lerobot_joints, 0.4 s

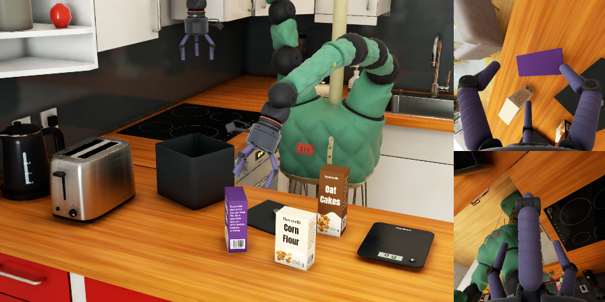R joints 26 -15 4 112 -19 71 -21, 304 -424 395, 0 1 -100, 0 -100 -1, 102. L joints -10 67 2 45 -18 37 153, 836 12 191, 50 -20 -84, -63 -75 -19, 102. Torso joints 363. Camera 2182 621 770, -85 -42 -32, -44 90 0
{"right_j1.pos": 26.3, "right_j2.pos": -15.0, "right_j3.pos": 4.2, "right_j4.pos": 111.7, "right_j5.pos": -18.6, "right_j6.pos": 70.8, "right_j7.pos": -21.4, "right_grip.pos": 100, "left_j1.pos": -10.2, "left_j2.pos": 67.3, "left_j3.pos": 2.0, "left_j4.pos": 45.4, "left_j5.pos": -17.6, "left_j6.pos": 37.4, "left_j7.pos": 153.4, "left_grip.pos": 100, "t1.pos": 362.8}

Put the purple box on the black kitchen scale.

{"right_j1.pos": 26.0, "right_j2.pos": -15.1, "right_j3.pos": 4.2, "right_j4.pos": 111.8, "right_j5.pos": -19.0, "right_j6.pos": 71.0, "right_j7.pos": -21.1, "right_grip.pos": 100, "left_j1.pos": -13.8, "left_j2.pos": 73.8, "left_j3.pos": 0.0, "left_j4.pos": 39.1, "left_j5.pos": -19.7, "left_j6.pos": 41.5, "left_j7.pos": 147.3, "left_grip.pos": 100, "t1.pos": 362.8}
